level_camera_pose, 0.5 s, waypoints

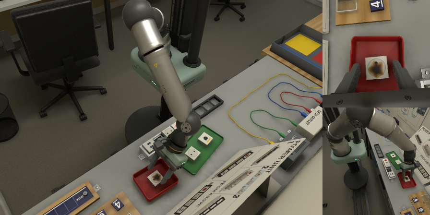R 37 835 424, -39 86 -33, -65 0 76, 58. Camera 1690, 5 75 65, 100 -6 0
R509709356461586467435500576058

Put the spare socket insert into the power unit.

R530702371466587464428500569073
